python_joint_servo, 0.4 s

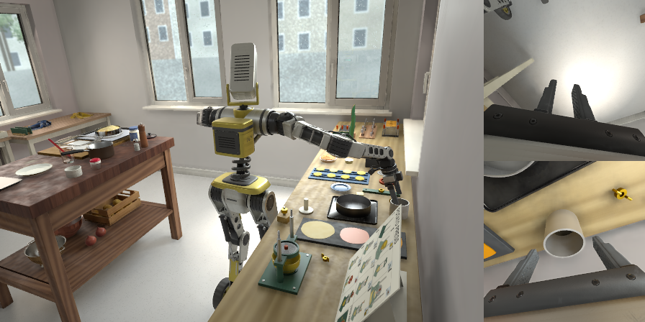R joints 108 116 -124 87 -117 64 -108, 185 -701 95, 0 -34 -94, 100 1 0, 95. L joints 71 48 -83 99 77 -85 19, 450 221 127, 0 0 -100, 52 86 0, 28. Torso joints 457. Base. Camera -1309 -846 807, 79 51 -35, 52 -85 -6
right.servo_j([1.878, 2.017, -2.171, 1.522, -2.039, 1.117, -1.885])
right.gripper.move(0.095)
left.servo_j([1.245, 0.842, -1.449, 1.729, 1.338, -1.480, 0.339])
left.gripper.move(0.028)
torso.move(0.457)
base.move(0.000, 0.000, 0.000)

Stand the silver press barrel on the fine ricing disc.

right.servo_j([1.882, 2.005, -2.200, 1.499, -2.030, 1.088, -1.885])
